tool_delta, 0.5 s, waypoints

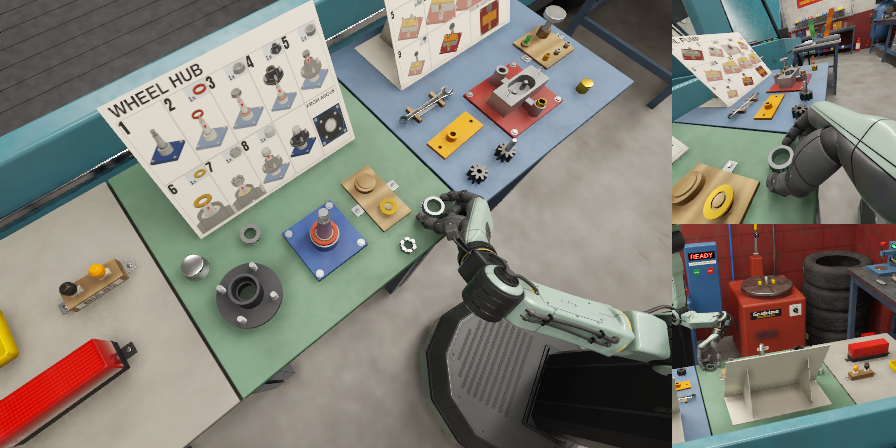R 226 692 337, -48 68 55, 76 1 65, 33, tips 20 20 149, 20 92 150, 8 52 90, -13 48 80. Camera 709, 1 92 39, 100 -1 0

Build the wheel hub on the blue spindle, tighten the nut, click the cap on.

R499501500500500498489t499508500i500494500m500500499r500500499
